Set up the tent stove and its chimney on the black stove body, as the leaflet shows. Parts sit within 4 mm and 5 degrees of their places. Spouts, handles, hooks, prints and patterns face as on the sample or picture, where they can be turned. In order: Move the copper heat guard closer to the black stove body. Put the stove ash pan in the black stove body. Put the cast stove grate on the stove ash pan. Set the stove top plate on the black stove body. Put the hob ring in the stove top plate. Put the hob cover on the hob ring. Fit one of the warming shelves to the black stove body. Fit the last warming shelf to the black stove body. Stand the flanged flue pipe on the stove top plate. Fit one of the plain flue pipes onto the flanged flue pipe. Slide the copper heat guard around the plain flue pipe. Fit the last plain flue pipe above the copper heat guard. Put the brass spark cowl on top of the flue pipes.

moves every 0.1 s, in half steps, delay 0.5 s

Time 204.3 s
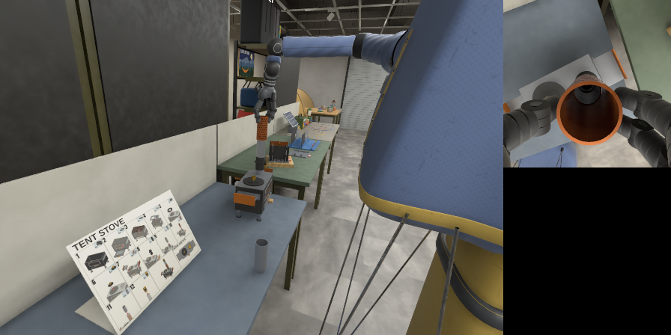C520 R519553589489599512572500570049t500464676i515536678m485535678e635455578

R502550496
R502548498
R500550496502502502500
R500550496
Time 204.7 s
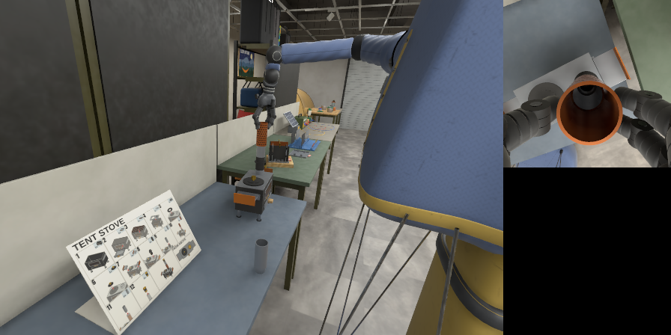C520 R519563589489599511572500570049t500464676i515536678m485535678e634457579

R502546496
R502540496e496528504
R502528496e500526504
R502516498
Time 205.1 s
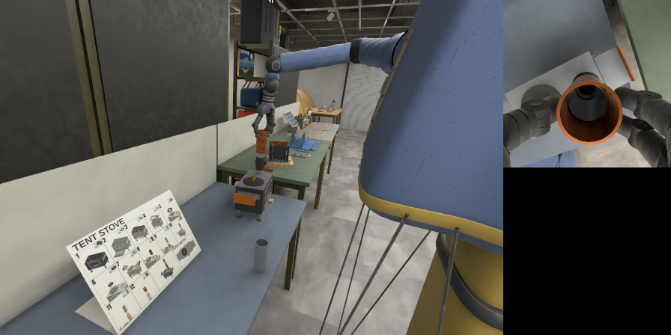C520 R519575589489599512572500569049t500464676i515536678m485535678e633461579

R502504496
hold
R500496496
hold
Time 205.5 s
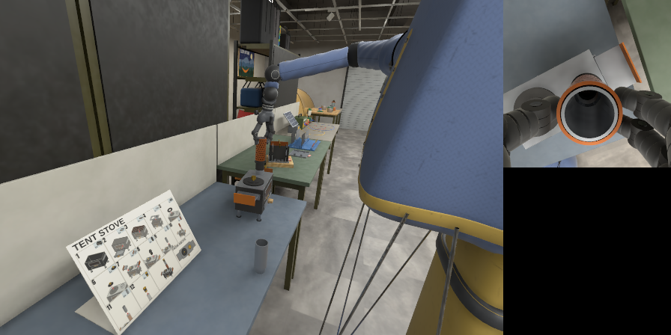C520 R519584588489599512572499569049t500464676i515536678m485535678e631466580

hold
hold
Rt500514497i500489498m500488497
Rt500499500i500499500m500499500
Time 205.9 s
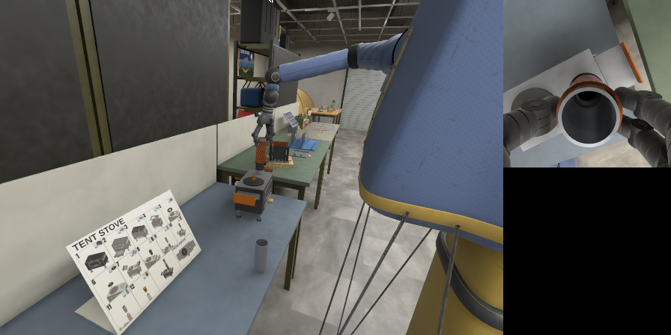C520 R519585588489599512572500569049t500464676i515536678m485535678e632466580

Rt500499500i500501500m500501500
Rt500498500i500503500m500503500
Rt500497500i500504500m500504500
Rt500492500i500508500m500509500
Rt500488500i500510500m500511500
Rt500491500i500508500
Rm500505500
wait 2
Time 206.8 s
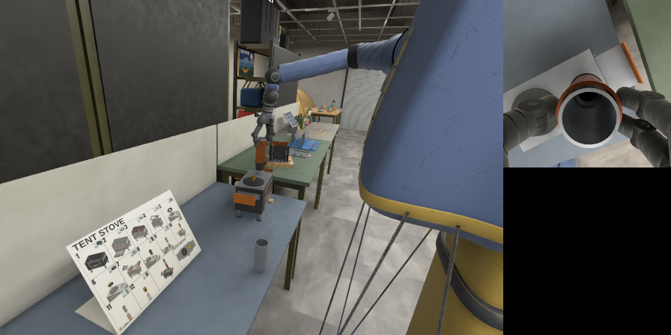C520 R519585588489599512572500569059t500459676i515541678m485540678e632466580

hold
R502488496
R502470496
R505444492
R505418484
R505418458500498498500
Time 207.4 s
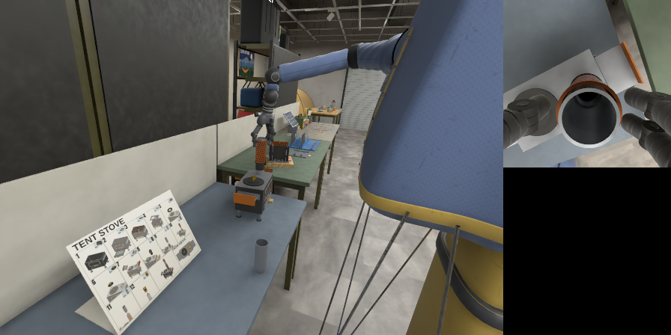C520 R519585588489599512572500569076t500450676i515548678m485549678e632466580

R504442416500496498500e498482498
R502474384e486486499
R503500374500496500500e476488498
R503518372
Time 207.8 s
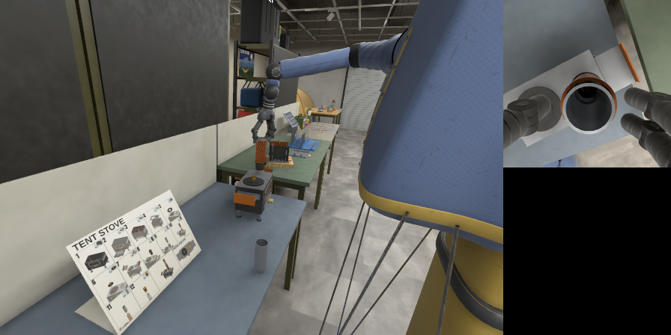C520 R520575587488599512572500569076t500450676i515548678m485549678e635464580

R503528372498494498500
R503534374498494498500
R503538374498494500500e444500500
R504540376498494500500
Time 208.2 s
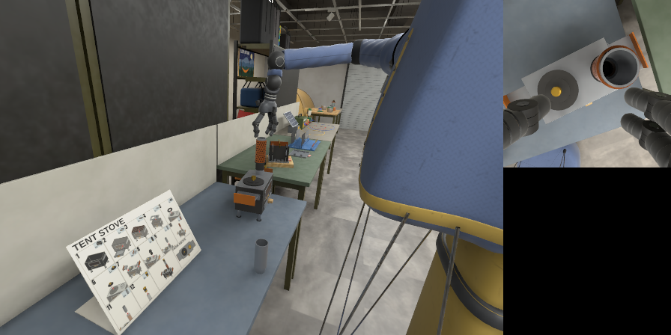C520 R520568567488598513571499571076t500450676i515548678m485549678e632461579

R504540378498494500500
R504544378498494500500
R502546380498494502500e409512488
R502548380498494502500e397514481
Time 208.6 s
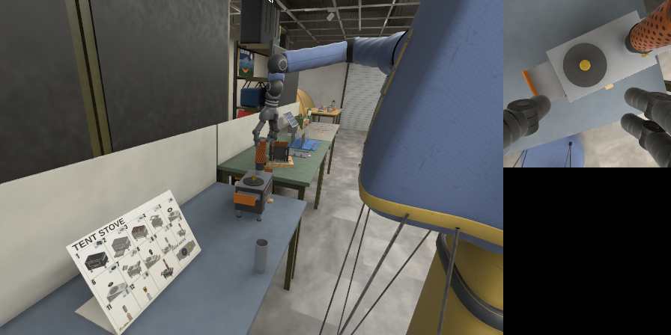C520 R520576542488599512568499573076t500450676i515548678m485549678e620460580

R504550380498494500500e389520476
R504552380498494500500e386530472
R504550380498494500500e380536464
R504552382498494500500e375542453
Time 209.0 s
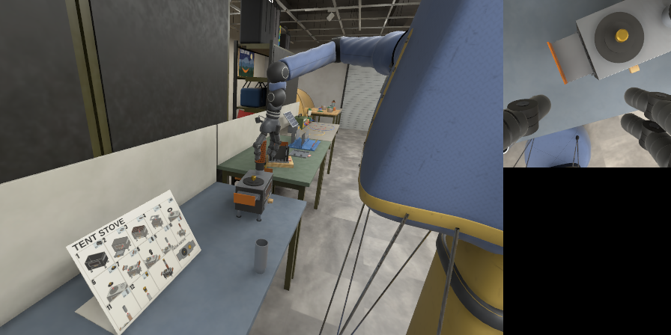C520 R521585517488599512565499576076t500450676i515548678m485549678e601461578

R506554382498494500500
R504554384500494502500
R504556384
R504556384500496500500e381562418
